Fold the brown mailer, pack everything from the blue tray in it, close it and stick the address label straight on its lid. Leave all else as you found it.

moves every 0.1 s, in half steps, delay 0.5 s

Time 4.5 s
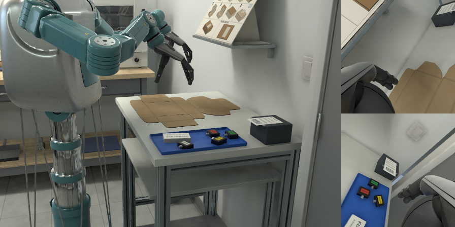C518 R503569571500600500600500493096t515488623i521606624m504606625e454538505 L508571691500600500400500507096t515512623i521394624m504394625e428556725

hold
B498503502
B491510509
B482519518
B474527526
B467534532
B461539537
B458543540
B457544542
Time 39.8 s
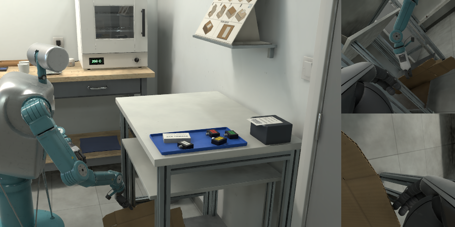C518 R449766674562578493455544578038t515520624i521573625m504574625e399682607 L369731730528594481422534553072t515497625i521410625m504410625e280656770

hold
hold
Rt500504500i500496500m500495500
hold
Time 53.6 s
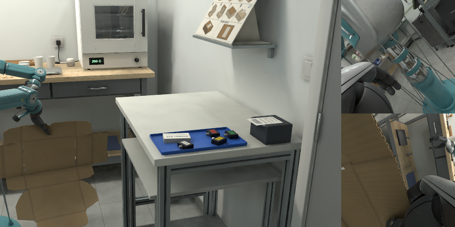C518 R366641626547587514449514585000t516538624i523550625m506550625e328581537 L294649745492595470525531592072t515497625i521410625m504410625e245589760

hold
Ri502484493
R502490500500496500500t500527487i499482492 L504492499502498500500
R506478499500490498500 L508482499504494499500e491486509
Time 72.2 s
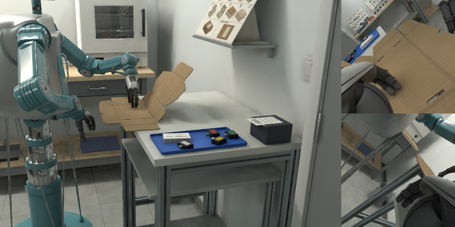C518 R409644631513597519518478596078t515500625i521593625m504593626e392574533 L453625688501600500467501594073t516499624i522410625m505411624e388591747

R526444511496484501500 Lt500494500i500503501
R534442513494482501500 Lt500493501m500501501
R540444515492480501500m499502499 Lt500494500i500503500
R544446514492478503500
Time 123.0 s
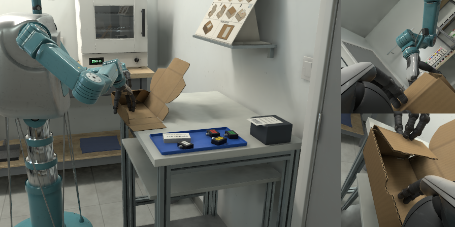C518 R447623650494599487554514583095t516494624i521603625m504604625e429576563 L447609694525568431478574564013t516470623i521443626m505440626e363601751

R505472493t500497500 L498516498i499503498m500508497
Lm500510497
Li500505498m500511497
L500500502500500500500i500505499m500512497
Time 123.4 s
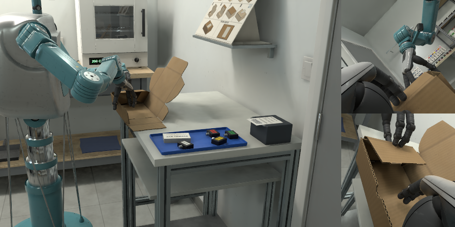C518 R448615649492600495558508581095t516494624i521603625m504604625e429574561 L446610694525569432477572565020t515469624i521436626m504433627e363601751

Li500506499m500513497
L502504500m500512497
L502508500i500500501
Li500498501m501509497
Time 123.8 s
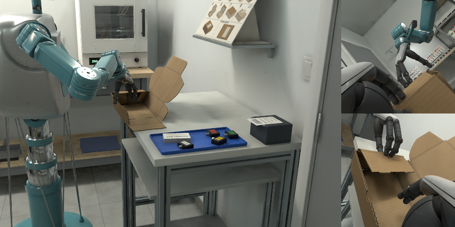C518 R448609648493600500557504582096t515490624i521603625m504604625e428570556 L446611694525569432477572565021t515469624i521435625m504431626e363601751

R502494500502500500500 L502512502
R505480495506500499500 L500520500505498505500
R520468483512500502500 L500526500
R551468459522502515500 L498524500505500505500
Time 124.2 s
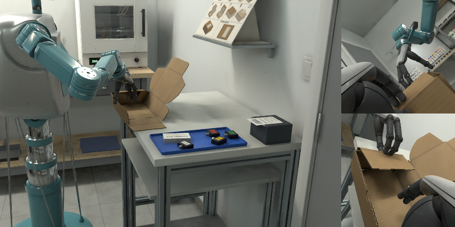C518 R448609648493600500557504582096t515490624i521603625m504604625e428570556 L446610694525568431478573565015t515469624i521440624m504437625e363601751

R580470438532504528500 Lm500513496
R593470428537508531500 Lm500515495
R595472430537512531500 L500520500i500502500
R596484438538518529500 Li500503500m501516494
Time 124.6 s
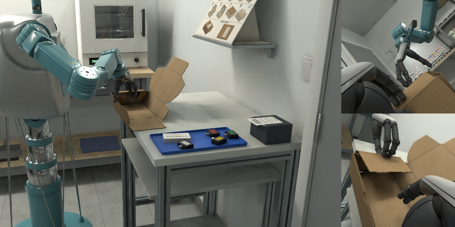C518 R450605646493600505557500582096t515490624i521603625m504604625e427568553 L446610694525569432477572565018t515468624i521437625m504434626e363601751

R601496445540524529500 Lm501517494
R602504447538528529500 Lm501518493
R599514460536530525500 Li500504499m501519493
R592534491530530516500
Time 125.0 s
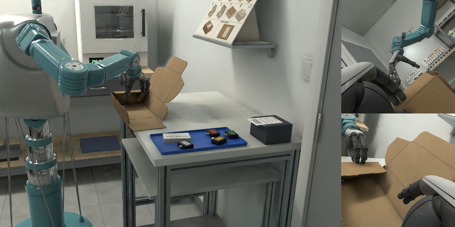C518 R465599634476594526561493579096t515490624i521603625m504604625e422563544 L446610694525569432477572565019t515468624i521436626m504433627e363601751

R582552521523530507500 Lm501520492
R576564538519532503500 Li500503499
R558558551518526501500 Lm500520491
R516536568519512503500 Lm500520491
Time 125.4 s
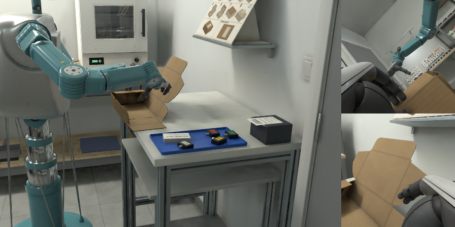C518 R485597623466575557576486564096t515490624i521603625m504604625e421566546 L446610694525569432477572565018t515468624i521437626m504434626e363601751

R483512581517502508500e498526531 Li500503499m500521491
R470500587517498508500e495522525
R468496571515496508500e492520515 Li500502499m502520491
R464482531509494505500
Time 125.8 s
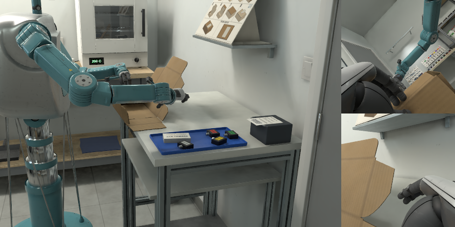C518 R503607628476561576588481543096t515490624i521603625m504604625e426576558 L447610694525569432477572565017t515468624i521438626m505435626e363601751

R461468495498494502500 Lm503519492
R461464479494490503500i501500500
R460466477492488503500 Li500499500
R460468477490486503500 Lt499500500
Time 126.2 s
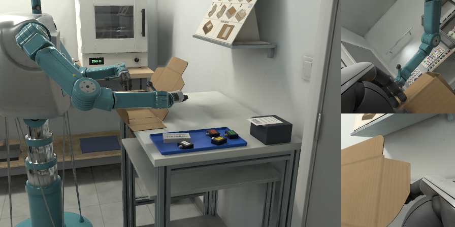C518 R499609644475549584590480539096t515490624i521604625m504604625e426582566 L446610693525569432478573565015t515468624i521439625m502437625e363601751

R458470476490486501500 Li500499501
R458474474492486501500 Lt498500500i500499501m500516493
R460478475492486503500 Lm500516494
R469484480494490503500 Lm499515494
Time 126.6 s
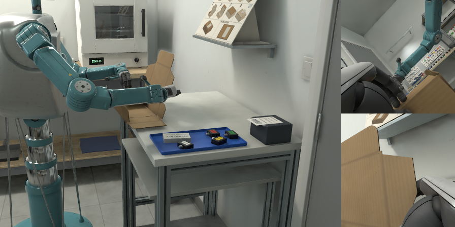C518 R491603644469549582588482544096t515490624i521603625m504604625e423581560 L447610694525569432477572565014t516469624i521440624m505440624e363601751

R480490489496494501500
R489496495498496500500 Lt498499500m499515494
R510502499 L500518500t499499500m500514494
R538508501504504499500e517504520 L500512500t500499500
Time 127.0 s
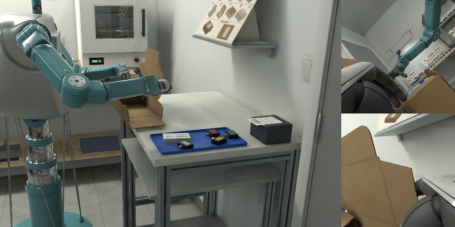C518 R480596637460554574583488554096t515490624i521604625m504604625e420574550 L447610694525569432476572565015t516469624i521438625m506440625e363601752

R551512501504506499500i499500500 L502508498
R533510502502504500500 Lt501499500m501514494
L500510502m501513494
Lm501512495
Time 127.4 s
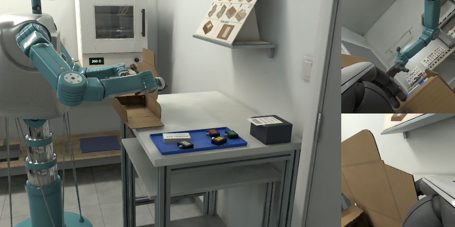C518 R478595636457555572581489557096t515490624i522604625m504604625e419573548 L446610694525569432477572565015t514469624i521438625m504439625e363601751

Lt502498500m501511495
Ri501500500 Lt502497499
R500500500 Lm501510495
Lt502497499
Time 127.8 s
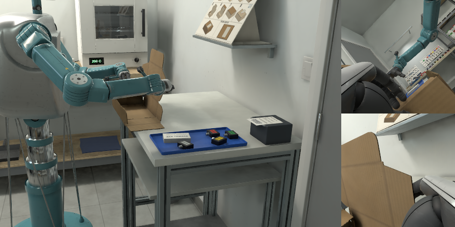C518 R485597636459553574583488555096t515490624i521604625m504604625e422574552 L446610693524570433477571566015t514470625i521438625m503440625e363601752

R500502500i500499500 Lm502509495
R500502500 L500510502
Lt502497500
Lm500509496
R498500500i500501500 Lm500508496
R491500505 L498508500
R481500509500502500500 L498506500m500508497
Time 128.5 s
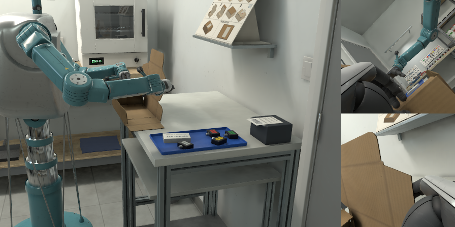C518 R485597636459554574583488555096t515490624i521603625m504604625e422574552 L447610693524570433476571566015t515469624i521438625m504440625e363601752

R475498512 L498504500
R475496510i500499500 L498502500
R474494504498498500500 L500500500t501497499m499507497
R477494493496496501500 L500500500
R487494492 L500500500m499505498
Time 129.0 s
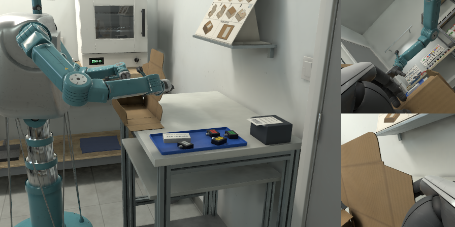C518 R484597636459553574583488554096t515490624i521604625m504604625e422574551 L447610693524570433476571566015t515469625i521438625m505439624e363601752

R495498497 L500500500
Lm500504499
Ri500499500 Lt501496499m500503499
Ri500497501 Lm500502500
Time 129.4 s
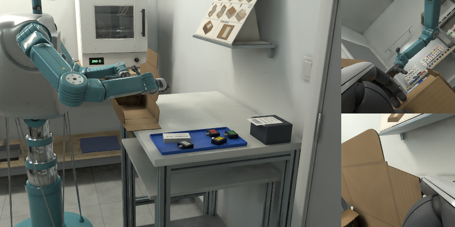C518 R478596637459554574583488555096t515490624i521603625m504604625e419573547 L446610693524570433476571566015t515470625i521438625m505441624e363601752

Ri499496501
Ri499495502 Lm500501500
Ri500496501 Lt500497499
Ri500496501 Lm500501500
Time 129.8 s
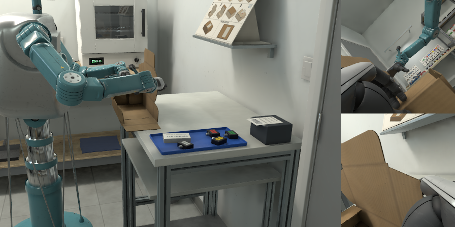C518 R477595637459555573583489555096t515490624i521603625m504604625e418572547 L446609693523571433476571566015t515469625i521438625m504441624e363601752

Ri500498500 Lm500501500
Lm500501500
Lt500499500m500501500
Ri500505499
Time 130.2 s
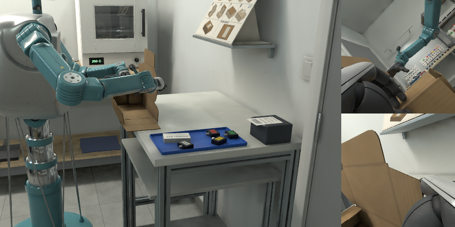C518 R477595637459555573583489555096t515490624i521600626m504604625e418572547 L446609693523571433476571566014t516468624i521438625m504440625e363601752

Ri501507499 Lt500500501m500500499
Rt500508501i501498499m500495500 L502504498513504504500t499507501i500494500m500494500
Rt500514501i500489500m500489500 L505506491536510513500t499514500i500489500m501490499
Rt500513501m500488500 L505508489545510516500t500516500i500486500m501487500
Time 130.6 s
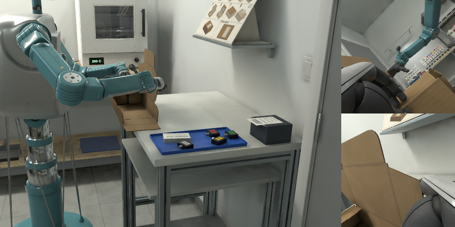C518 R477595637459555573583489555095t515490624i521596627m504604625e418572547 L446609693523571433476571566013t516467624i521438625m504439625e363601752

Rt500509500i500497500m500488500 L505506491536504513500t500511500m501485500
R514502486500504498500t500502500i500502500m500495500 L503504490525502509500i500495500m500487501
R539504460500510498500t500499500i500501500m501500500 L502502488521500507500m500490501
R551506434497514496500t500506500i500495500m500499500 L502502488517500506500m499500501
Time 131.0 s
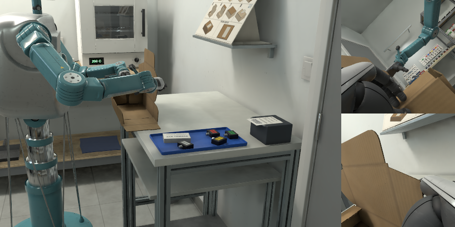C518 R477595637459555573583489555095t515492624i521600626m504603625e418572547 L446610693522573435476569569015t515468624i521437625m504437625e364600753

R547504415493510493500t500517499i500487500m500495499 L503504490515500504500m499505501
R531504421488498489500t500502500i500498500m500497500 L503504490513500504500
R512502444484484488500t500502500i500498500m500497500 L502506488515500504500m500504500
R494502471482470484500t500492500i500504500m500501501 L503506490515502504500
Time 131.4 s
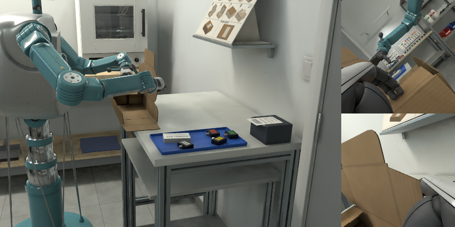C518 R478595636460555573583488554070t515505625i521592626m504589625e418572547 L447611692513589456474546585045t515482624i521424625m505420624e372594757

R480500489479460483500m500501500e524482513 L503508492513500504500m500501501
R472500500479454481500e529480516 L501508494511500507500
R468500504477452481500 L499510496511500505500m500499502
R470504514479454479500 L499512496511500505500m500498502
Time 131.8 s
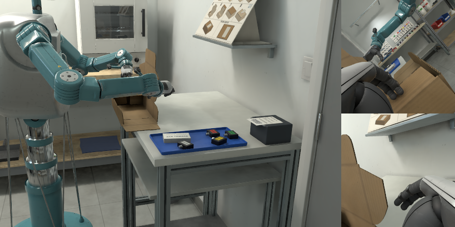C518 R487596618466562571584486552058t515513625i521585626m504586625e418570545 L447610690510594467473534590045t515483625i521424625m504422625e377591757

R468508531482456474500
R468514547486456470500 L500510498505502503500m500496503
R468520557487456467500
R468520563489458465500 Lm501496502
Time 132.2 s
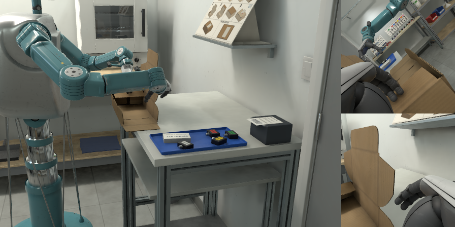C518 R482597615457576549563486577065t515507625i521587626m504587625e423566548 L448610689507597475472526592044t515483625i521424625m504426624e381589756

R466522563491458465500
R466522563491458465500
R466522561491460465500
R466524563491462467500 Lm500499501
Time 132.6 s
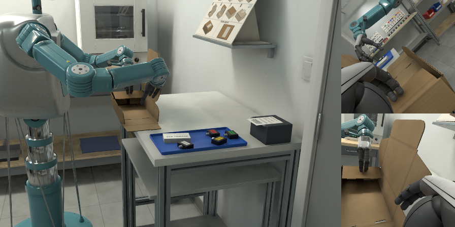C518 R475600622462589524531488594065t515507625i521587626m504587625e428567553 L448610689506598479472522593044t515483625i521424625m504425625e382588756

R467528565492464469500
R469538569493474479500e516512542 Lm499500501
R472548577
R478558572500498498500
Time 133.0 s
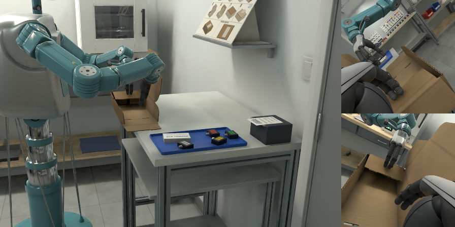C518 R470604633479597509502491600065t515507625i521587626m504587625e430569558 L448611689506598479472522594045t515483625i521424625m505422626e382589756

R484562557 Lm500501500
R491560534
R496550515
R499534504 Lm500501500
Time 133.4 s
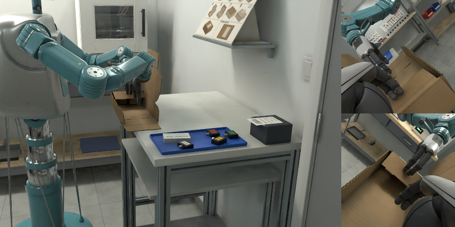C518 R464611647499600500476500597065t515507625i521587626m504587625e434571566 L448611689506598479472522594045t515483625i521424625m504422626e382589756

R500526498 Lm500501500
Ri500502499
Ri500503499 L502506500500500502500
Ri500504500
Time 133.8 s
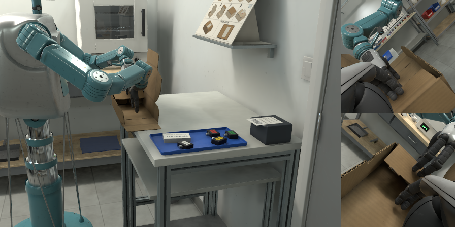C518 R460623659500600500475500597065t515507625i521587626m504587625e434577575 L448611689506598479472521594045t515483625i521424625m504422626e382589756

Rt499502500m500502501 L502504500m500501500
hold
Ri499505500m499502501 L502504502t500495500i500505500m500506500
Rt499503500 L503504506m500510500
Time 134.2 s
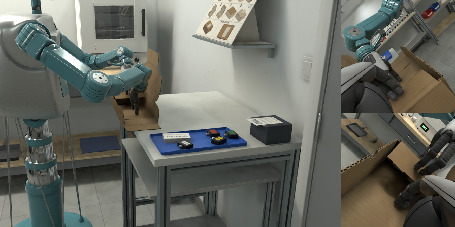C518 R460625660500600501475499597066t515505624i521585626m504587625e434578576 L447611689506598480472521594045t515483625i521424625m504423625e382589756

Ri499506500m499502501 L503506510496498499500t500495500i500505500m500505500
L504506512491498491500t500500499i500505500m500506500
L502512512494496485500t500501500i500505500m500501499
L501522510508494483500t500494499i500504499m500504499
